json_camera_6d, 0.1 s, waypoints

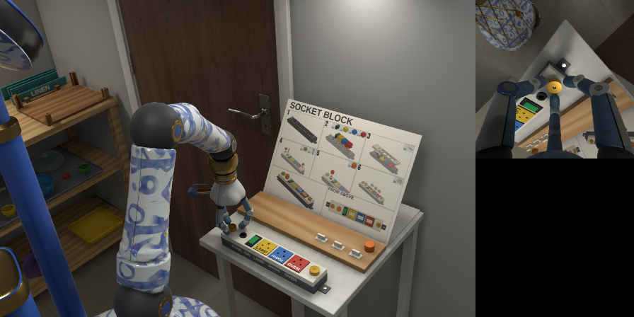R -16 179 1388, 10 85 52, 51 -49 70, 33, tips 0 -24 146, 21 13 146, -22 12 146. Base. Camera 934, -10 -85 -52
{"arm": {"position": [-0.016, 0.179, 1.388], "rotation": [-0.852, -0.197, 0.485, 0.514, -0.492, 0.703], "gripper": 0.033, "thumb": [0.000, -0.024, 0.146], "index": [0.021, 0.013, 0.146], "middle": [-0.022, 0.012, 0.146]}, "base": [0.000, 0.000, 0.000]}

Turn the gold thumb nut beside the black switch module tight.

{"arm": {"position": [-0.016, 0.179, 1.389], "rotation": [-0.995, 0.066, 0.074, 0.028, -0.522, 0.853], "gripper": 0.033, "thumb": [0.000, -0.024, 0.146], "index": [0.020, 0.013, 0.146], "middle": [-0.021, 0.012, 0.146]}, "base": [0.000, 0.001, 0.000]}
